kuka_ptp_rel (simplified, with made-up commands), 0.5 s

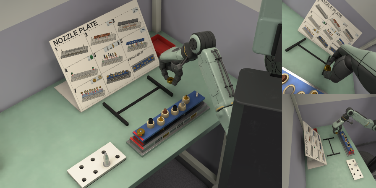R joints -38 10 111 12 -86 -17, 460 372 124, 0 -1 -100, 53 85 -1, 11, tips 20 36 148, 21 77 150, 8 54 76, -14 52 68. Torso joints 755. Base. Camera -728 100 1235, 68 22 -70, 30 -96 -2

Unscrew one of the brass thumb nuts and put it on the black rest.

PTP_REL {A1 -2.64, A2 0.03, A3 -7.99, A4 -1.30, A5 8.25, A6 0.79}
GRIP(0.0)
